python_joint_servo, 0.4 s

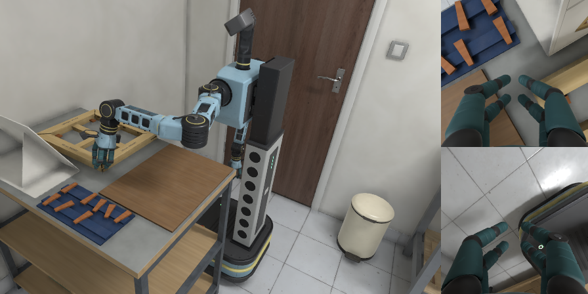R joints 22 32 -118 57 -162 20 130, 149 -281 373, 0 0 -100, -83 56 0, 20, tips 19 -18 131, 19 18 131, -19 18 131, -19 -18 131. L joints 90 117 -88 110 -104 82 -35, 301 615 921, 14 26 -95, 87 -49 0, 11, tips 19 14 131, 19 -14 131, -19 -14 131, -19 14 131. Torso joints 632. Base. Camera -518 1255 1634, 39 -75 -53, -86 -50 8
right.servo_j([0.389, 0.558, -2.061, 0.994, -2.824, 0.346, 2.277])
right.gripper.move(0.020)
right.move_thumb(0.019, -0.018, 0.131)
right.move_index(0.019, 0.018, 0.131)
right.move_middle(-0.019, 0.018, 0.131)
right.move_ring(-0.019, -0.018, 0.131)
left.servo_j([1.579, 2.044, -1.539, 1.928, -1.809, 1.435, -0.615])
left.gripper.move(0.011)
left.move_thumb(0.019, 0.014, 0.131)
left.move_index(0.019, -0.014, 0.131)
left.move_middle(-0.019, -0.014, 0.131)
left.move_ring(-0.019, 0.014, 0.131)
torso.move(0.632)
base.move(0.000, 0.000, 0.000)

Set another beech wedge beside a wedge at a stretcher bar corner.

right.servo_j([0.388, 0.556, -2.061, 0.990, -2.822, 0.344, 2.277])
right.move_index(0.019, 0.018, 0.132)
right.move_middle(-0.019, 0.018, 0.132)
right.move_ring(-0.019, -0.018, 0.132)
left.servo_j([1.561, 1.997, -1.562, 1.542, -1.832, 1.404, -0.549])
